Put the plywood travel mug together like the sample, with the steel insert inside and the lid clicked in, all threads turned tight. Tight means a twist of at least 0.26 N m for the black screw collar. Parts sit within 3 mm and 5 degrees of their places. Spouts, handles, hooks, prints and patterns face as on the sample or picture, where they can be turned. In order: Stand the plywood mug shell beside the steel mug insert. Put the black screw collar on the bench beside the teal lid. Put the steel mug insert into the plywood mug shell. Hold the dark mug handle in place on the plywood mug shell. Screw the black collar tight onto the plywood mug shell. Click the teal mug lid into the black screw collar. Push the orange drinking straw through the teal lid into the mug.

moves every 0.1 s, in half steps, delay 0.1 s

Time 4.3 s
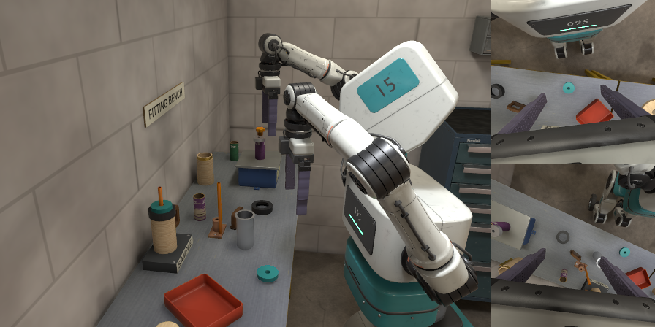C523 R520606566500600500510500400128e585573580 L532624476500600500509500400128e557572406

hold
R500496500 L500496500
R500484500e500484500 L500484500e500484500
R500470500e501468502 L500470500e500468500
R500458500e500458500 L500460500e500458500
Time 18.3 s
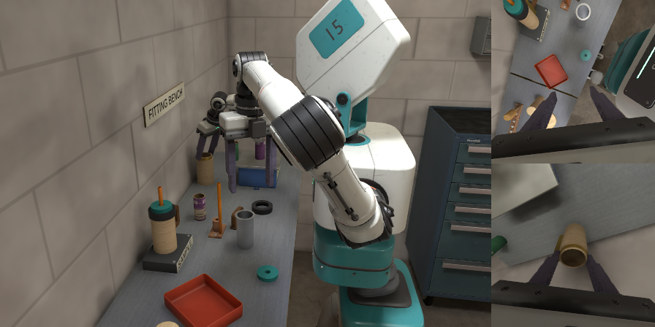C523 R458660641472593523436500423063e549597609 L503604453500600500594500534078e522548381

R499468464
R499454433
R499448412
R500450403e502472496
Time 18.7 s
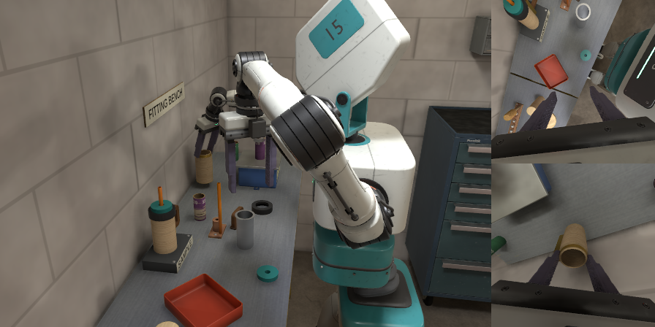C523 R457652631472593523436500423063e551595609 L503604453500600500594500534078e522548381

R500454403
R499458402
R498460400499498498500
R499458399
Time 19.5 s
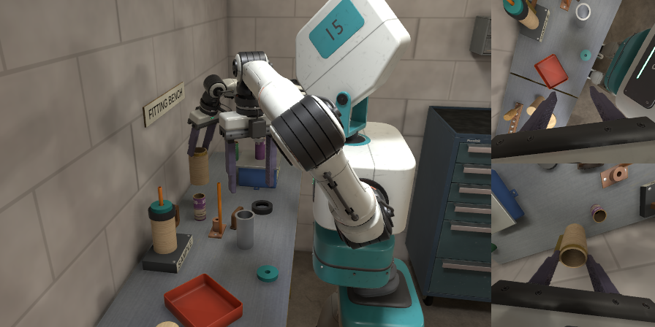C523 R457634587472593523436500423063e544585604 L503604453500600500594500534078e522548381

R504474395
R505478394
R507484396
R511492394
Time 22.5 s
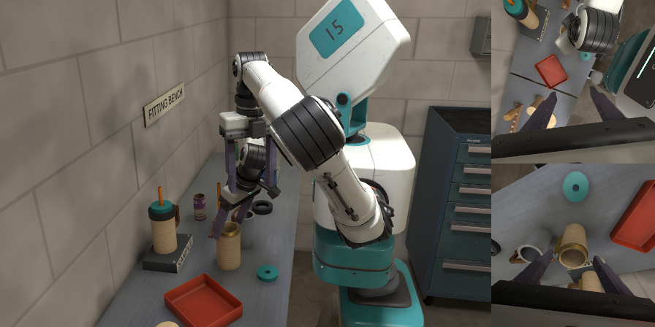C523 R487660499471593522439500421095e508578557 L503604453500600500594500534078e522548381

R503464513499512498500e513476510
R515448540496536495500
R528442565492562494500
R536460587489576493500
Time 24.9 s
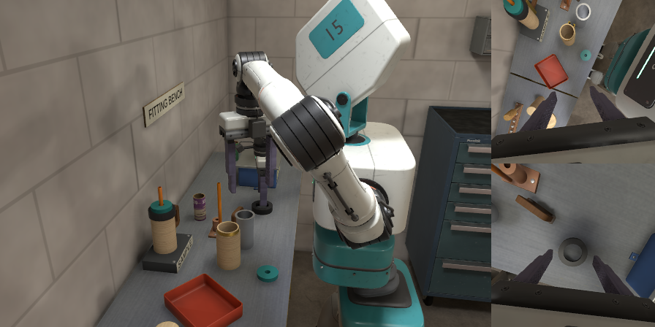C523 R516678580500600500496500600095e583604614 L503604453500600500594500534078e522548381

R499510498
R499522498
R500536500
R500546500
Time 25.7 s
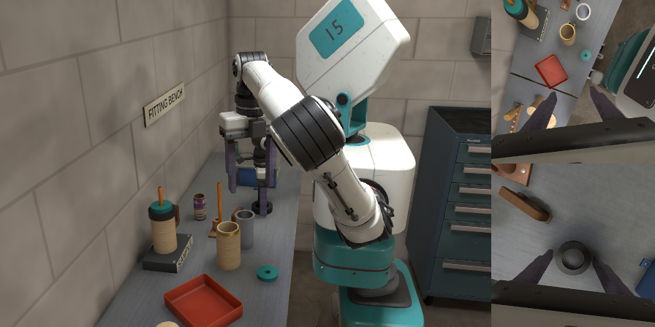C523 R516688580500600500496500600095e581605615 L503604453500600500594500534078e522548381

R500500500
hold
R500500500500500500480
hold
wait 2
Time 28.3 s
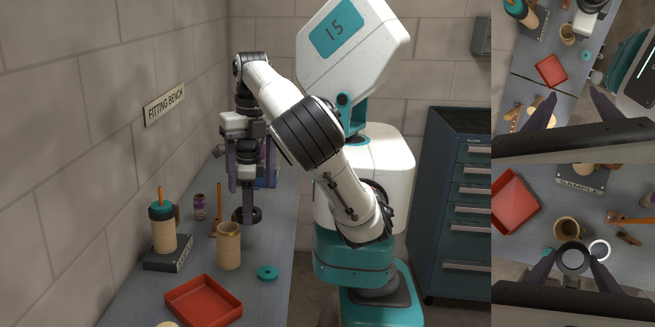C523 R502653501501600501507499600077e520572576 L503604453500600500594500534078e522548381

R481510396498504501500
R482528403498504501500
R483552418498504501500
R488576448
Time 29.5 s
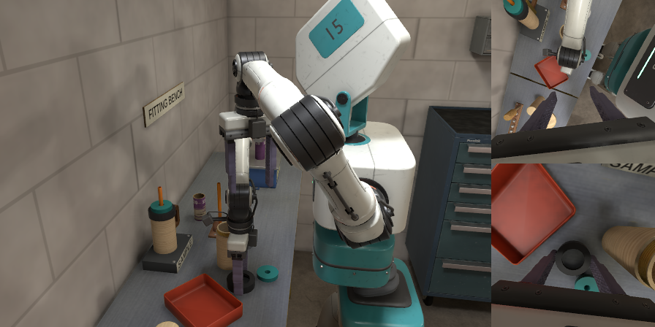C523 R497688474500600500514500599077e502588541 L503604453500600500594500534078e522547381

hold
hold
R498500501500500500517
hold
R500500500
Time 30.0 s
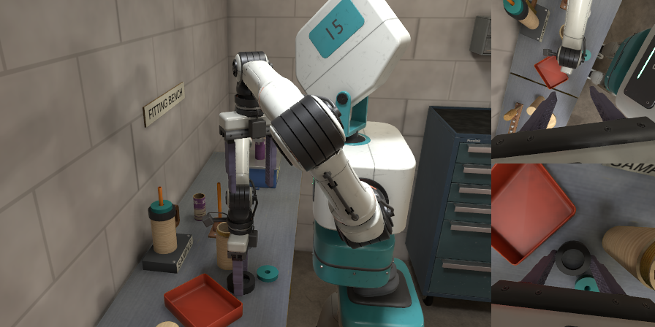C523 R497688474500600500514500599078e502588541 L503604453500600500594500534078e522547381

hold
R503490500
R504472502499502498500
R511448507499516496500
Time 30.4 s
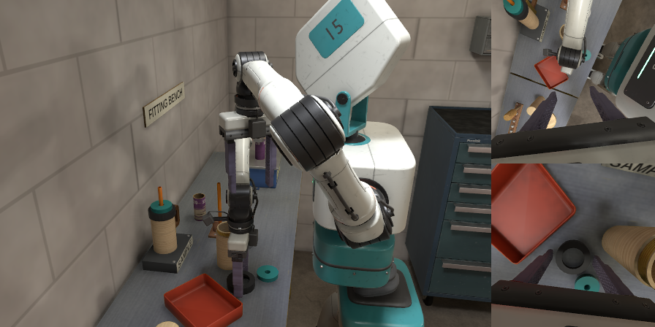C523 R497687474500600500514500599094e502588541 L503604453500600500594500534078e522547381

R520422512497534490500
R528406515496544485500
R532402520494548484500
R534408529494548484500 L499506508
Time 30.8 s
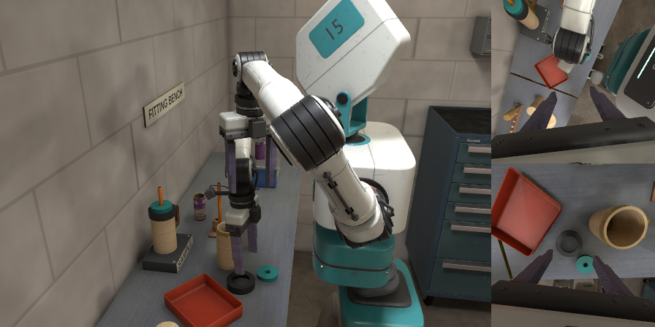C523 R502669477508600496540501592094e506580549 L503604453500600500594500534078e522547381

R532416541493548485500 L498514523
R527434558491548486500 L497528544
R520462577490546488500 L497542565
R510486590488546489500 L497552581
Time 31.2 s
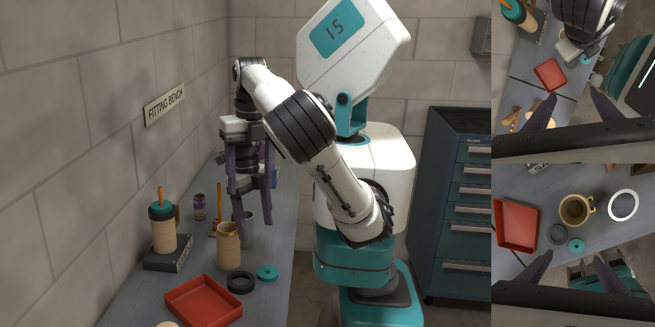C523 R509652487514598485570501571094e514572566 L503609460500600500594500534078e519546385

R503496597488546489500 L496556586e473488583
R494502599487548490500e590528608 L495556588e475492586
R487506597488548492500 L495554585e474498587
R481514596486548493500 L496554586e475504589
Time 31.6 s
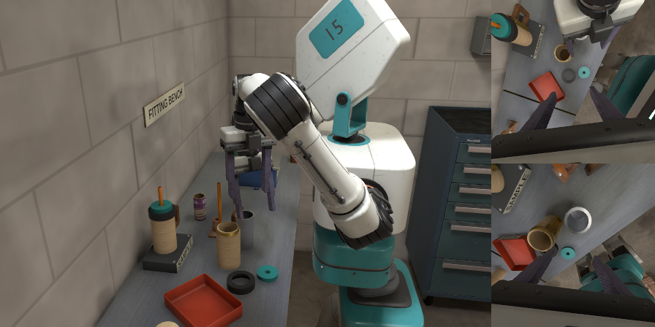C523 R508652508513594470591501541094e532577592 L502621479500600499594500534078e513544403

R476524596486548496500 L495556585
R473530593486548496500 L495556585
R472532591486548499500 L495556585
R469536591487548500500 L495556585
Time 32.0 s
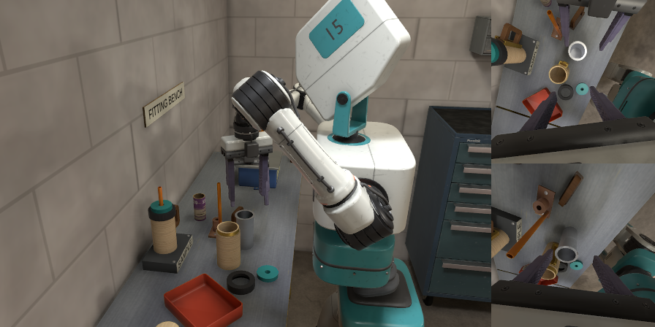C523 R503657529502590456600500505094e554588609 L501633498500600499594500534078e507546423

R469538591486548502500 L496556586
R469540588487548503500 L495556582
R471540584487546503500 L495556575
R478534565490534503500 L496546555
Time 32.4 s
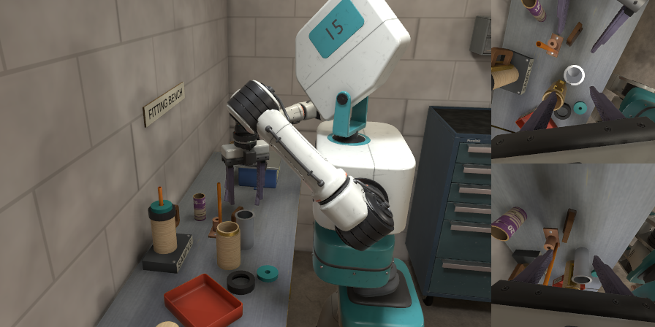C523 R496666549483584448595500468094e574600614 L501646516500600500594500534078e504554443

R490522535497516503500 L497528531e491530526
R496510511 L498512510e490518506
R497504503 L498504501e494506499
hold
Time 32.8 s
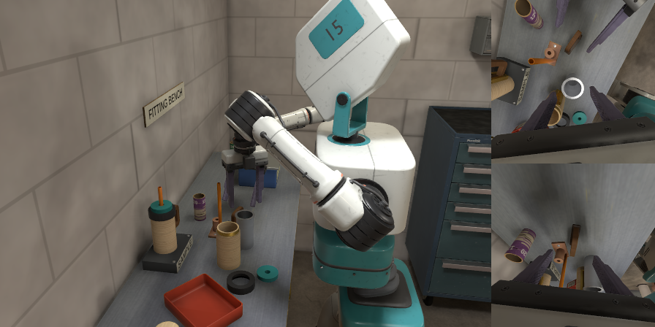C523 R494670556476582448590500457094e581604614 L500652522500600500594500534078e503561451

R500500500
hold
L499504498
L499514498e491512502
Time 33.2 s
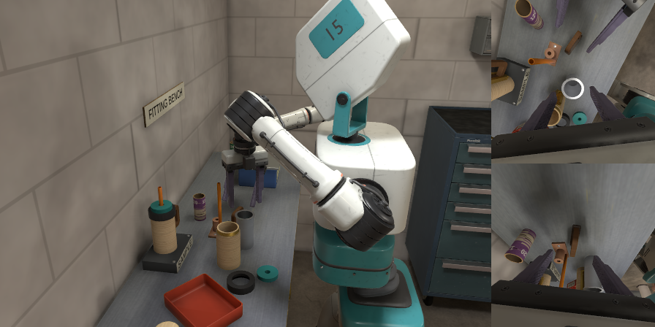C523 R494670556476582448591500458094e581604614 L500652522500600500594500534078e502561450

L499530498e481524503
L500542500e481530505
L500542500
L500530500
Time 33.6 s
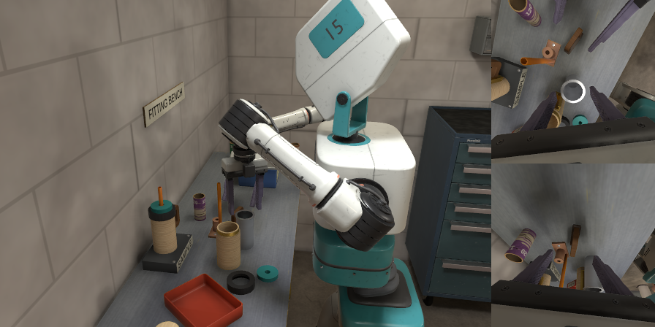C523 R494670556476582448591500458094e581604614 L500659522500600500594500534078e499566451

L500516500
hold
L500502500
hold
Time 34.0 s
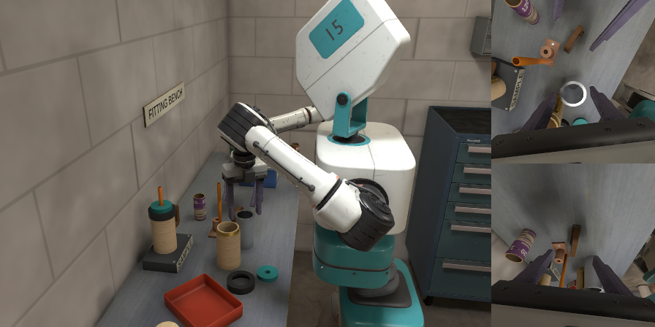C523 R494670556476582448591500458094e581604614 L500662522500600500594500534078e499568452

hold
L500500500500500500460
L500500500500500500460
L500500500500500500460
L500500500500500500460
L500500500500500500490
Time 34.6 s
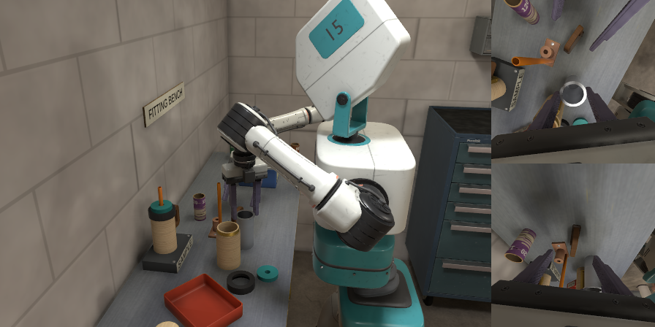C523 R494670556476582448591500458094e581604614 L500662522500600500594500534061e499568452

L500500500500500500490
L500488500500500500490
L499470498
L497442497
L496414495
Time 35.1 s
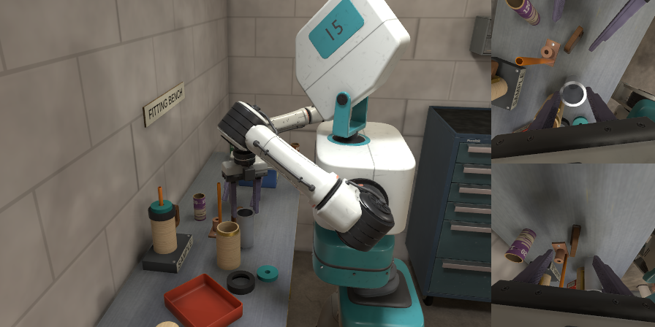C523 R494670556476582448591500458094e581604614 L500659522500600500594500534061e499566451

L496398493
L495394491
L492404484
L487422475
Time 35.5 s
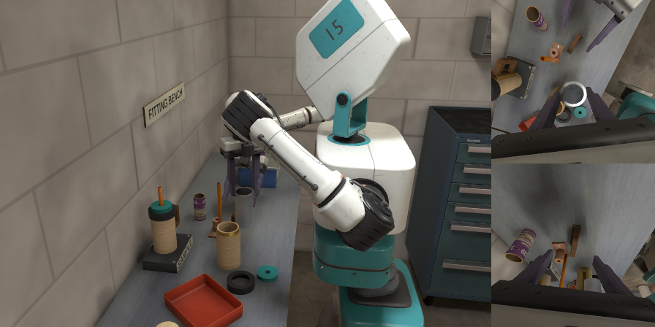C523 R494670556476582448591500458094e581604614 L499638520500600501594500534061e502559446

L476448455
L461478428e489484434
L456496419
L462502430
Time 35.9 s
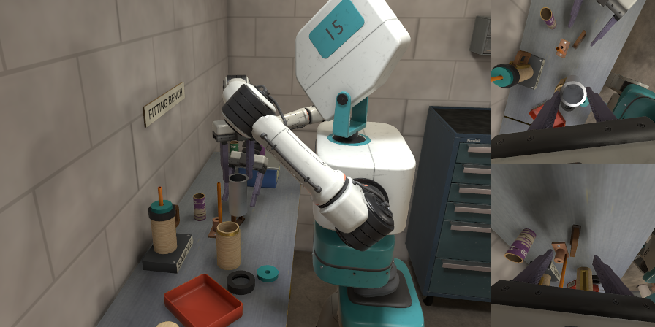C523 R494670556476582448591500458094e581604614 L493627510500600501594500534061e501554435

L476508452
L489512478
L496510495
hold
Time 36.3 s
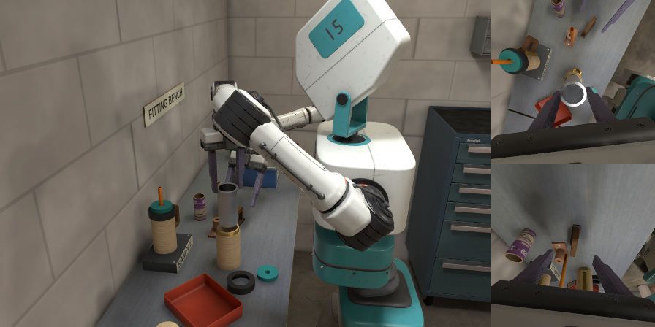C523 R494670556476582448591500458094e581604614 L488628499500600501594500534061e499555425

hold
L500500500
hold
L500502500
L500506500
L500508500
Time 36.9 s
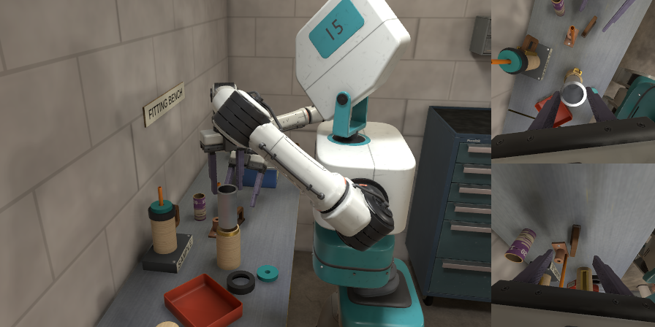C523 R494670556476582448591500458094e581604614 L487629499500600500594500534061e499555425

L500508500
L500510500
L500510500
L500510500
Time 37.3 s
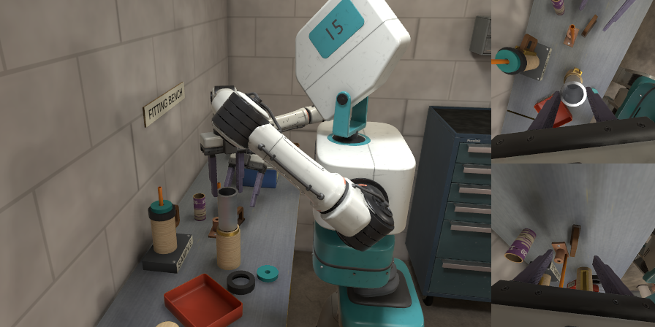C523 R494670556476582448591500458094e581604614 L488631499500600500594500534061e498556425

L500510500
L500508500
hold
hold
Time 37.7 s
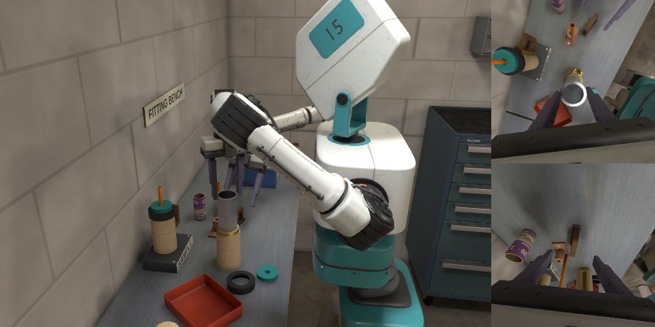C523 R494670556476582448591500458094e581604614 L487633499500600500594500534061e497557425

hold
R500508500500500500460 L500510500
R500516500500500500460 L500524500
R500530500500500500460 L500540500
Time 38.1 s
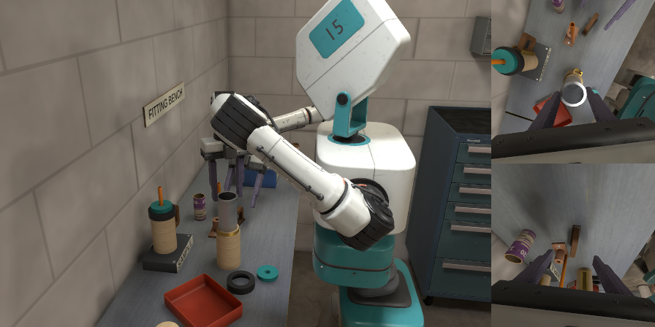C523 R494671556476582448591500458094e581604614 L488635499500600500594500534061e497557425

R500542500 L500554500
R500544500500500500460 L500562500e490516506
R500540500500500500480 L500562500e491516508
R500528500 L500558500e488518507
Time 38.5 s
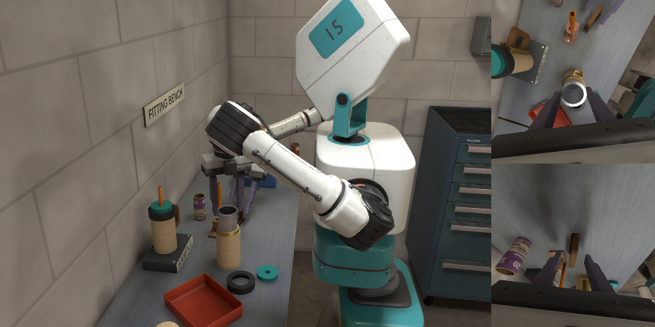C523 R494680556476582448591500458054e579605615 L487647499500600500594500534061e495560426

R498516501 L502552499e488518507
R500508500 L500538500
L500524500
L500510500
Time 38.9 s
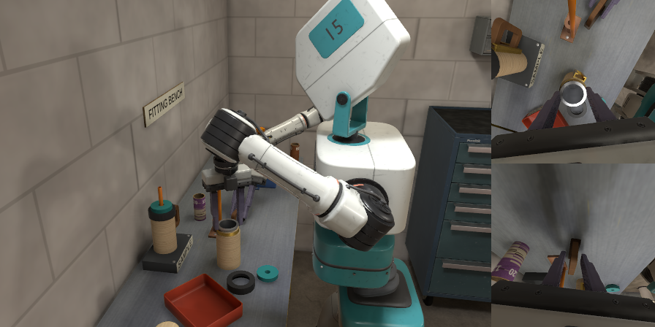C523 R494683556476582448591500458036e578605615 L487658499500600500594500534061e492564428

hold
hold
R498500501500500500464 L500502500500500500534
hold
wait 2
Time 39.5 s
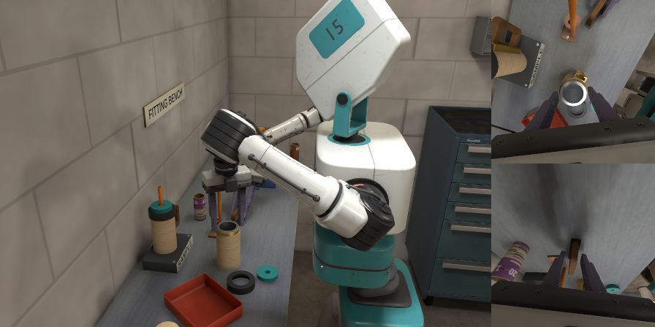C523 R494683556476582448591500458033e578605615 L487658499500600500594500535080e492565429

hold
hold
R502492499502496499500 L502494499
R503478497504488499500 L502486496
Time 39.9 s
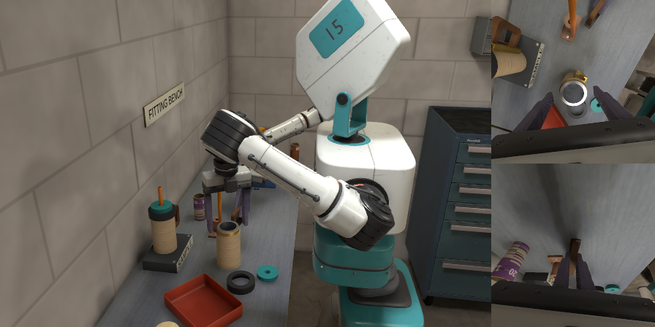C523 R494683556476582448591500458012e578605615 L487658499500600500594500534095e492565429

R506470498513470497500 L507484481500486500500
R510466499525446492500 L517486457500464500500
R510466499533430493500 L521496441500448500500
R508466501537426498500 L522510435500442500500
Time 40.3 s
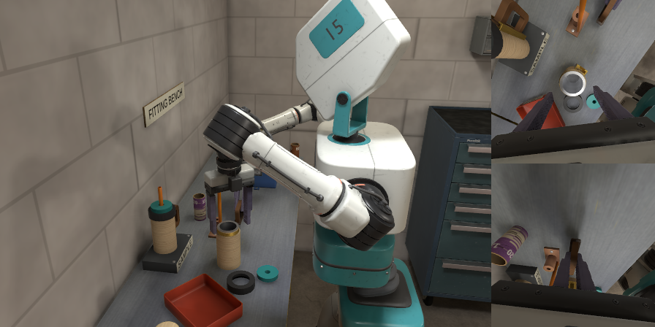C523 R496676556494589455599500487012e570601614 L490655493500600501586500551095e494561424

R507466505537424503500 L521534438500436500500e520474468
R504464507535424510500 L521562444499428498500e515482490
R501464504533426514500 L519578451499426498500
R497464503531426518500 L517580457499428498500
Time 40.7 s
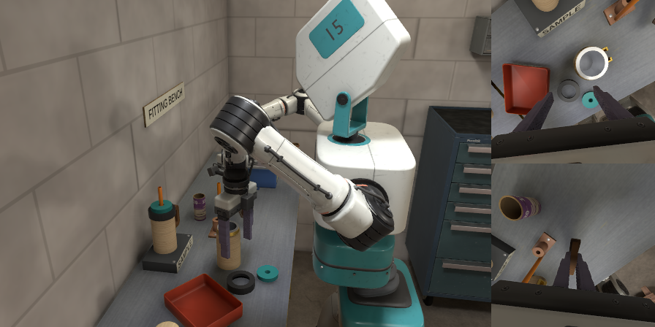C523 R497668557507598483590501544012e555593610 L495665480500600500550500587095e498556417

R494464502526424522500e488472489 L513564469500444500500
R494464499523424525500e510474499 L509542482500470500500
R493462498520426530500 L504520492500488500500
R491462495514426533500
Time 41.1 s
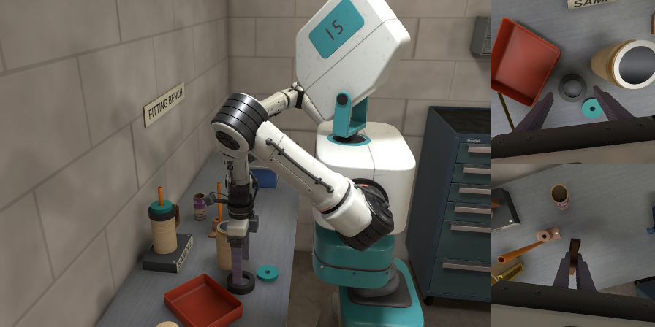C523 R495660557492600504550500587012e552587608 L497678474500600500518500598095e498556421

R490462488510426534500 L500502500
R490462485505426535500
R491464476498424535500 L500500500
R494468468493424535500
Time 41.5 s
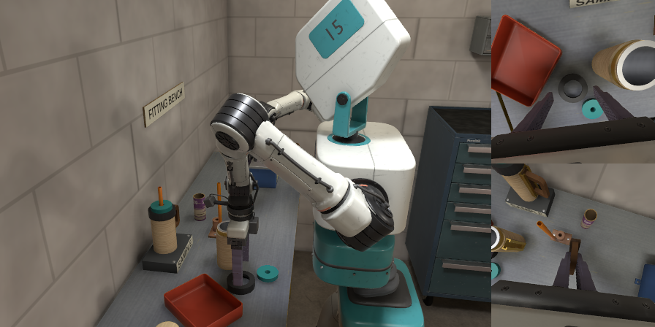C523 R493652554464593498495500600012e564591612 L497678474500600500517500599095e498556422

R497476459490424535500
R499488452486424533500
R502496449480426529500
R506498451476428525500
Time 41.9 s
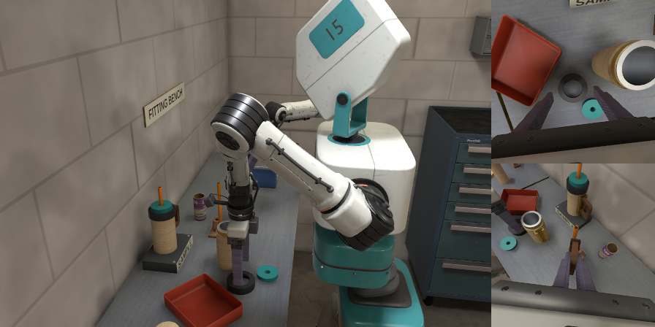C523 R493647544452581465441501581012e582602614 L497678474500600500517500599095e498556422

R508500454477430522500
R508504457476434518500
R509506461476440515500
R508504472481456511500
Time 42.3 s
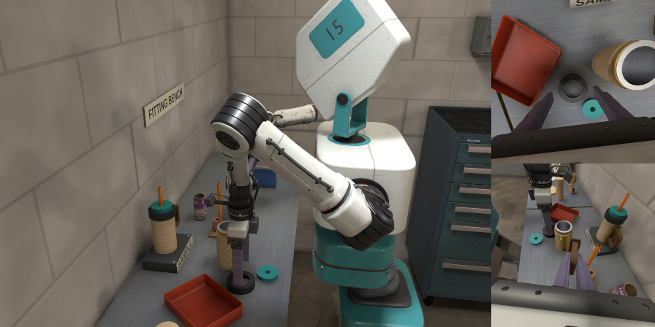C523 R494648534469564430409501541012e584605614 L497678474500600500517500599095e498556422

R507502484487474506500e473490499
R505500493495488504500
hold
hold
